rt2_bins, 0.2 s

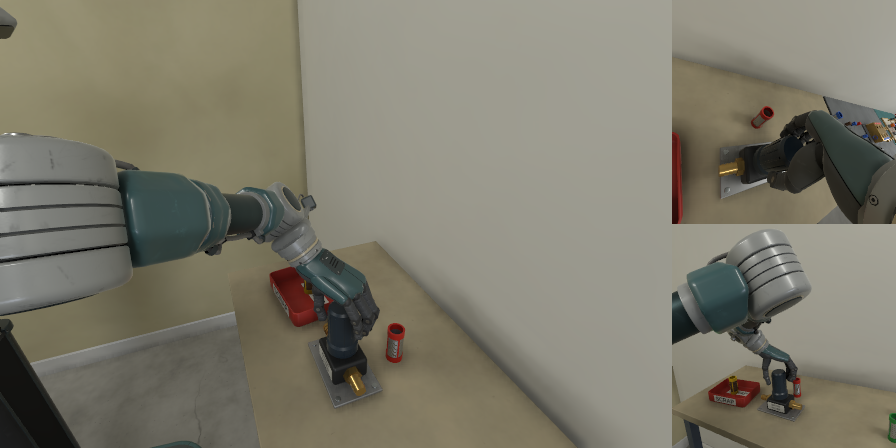R 569 -154 116, -1 -1 -100, 87 -50 0, 56, tips 15 11 124, 21 82 125, 4 82 125, -13 82 121, -27 84 109. Base. Camera 455 -589 535, 21 86 -46, 97 -24 -1

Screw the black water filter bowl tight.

0 127 128 128 129 127 207 107 128 128 128 128 128 128 128 128 128 128 128 128 128 128 128 128 128 128
